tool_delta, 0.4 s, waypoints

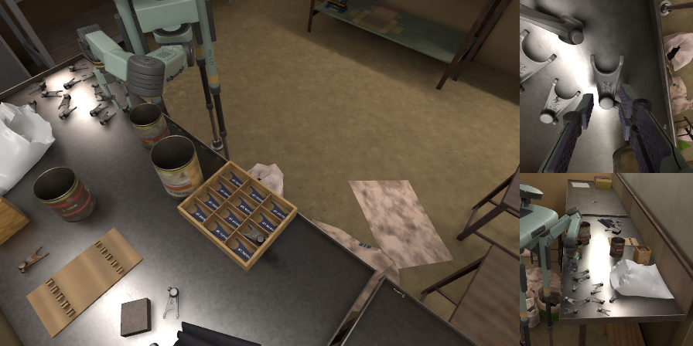R -537 804 889, 11 96 -24, 90 0 43, 33. Base. Camera 840, -1 82 57, 100 1 0

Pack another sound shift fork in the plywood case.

R500500502500500500476 B500500500
